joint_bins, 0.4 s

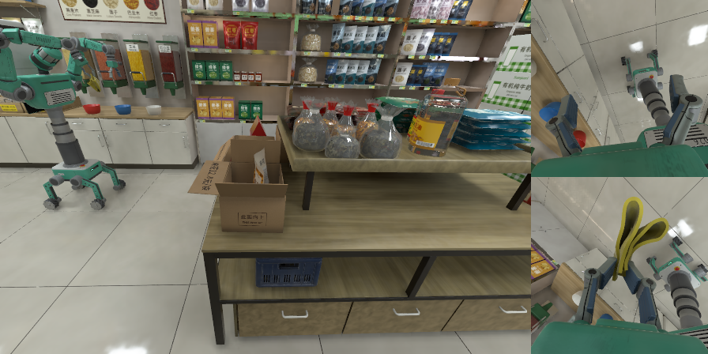R joints 163 13 32 91 158 59 -86, 524 -152 381, 33 17 -93, -82 -44 -38, 9. L joints 159 5 22 83 -12 -79 22, 496 190 348, 0 0 -100, 0 -100 0, 116. Torso joints 239. Base. Camera 1780 -2013 533, 3 88 -47, 100 -2 3

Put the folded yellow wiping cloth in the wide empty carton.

128 128 128 128 128 128 128 0 128 128 128 128 128 128 128 255 128 222 164 128
